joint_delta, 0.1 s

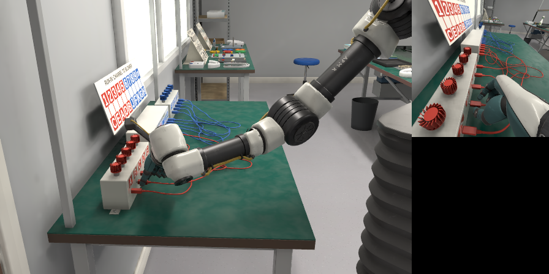R joints 30 25 51 -25 -90 145, 439 -610 50, 28 -44 -85, -84 -55 1, 8, tips 14 30 124, 15 64 125, 7 44 71, -10 41 63, -22 39 57. Torso joints 387. Base. Camera 903 186 507, -61 -71 -35, -76 65 -1

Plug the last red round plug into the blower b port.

R453503566502499489499t500500500i500500500m500500502r500500501l500500501
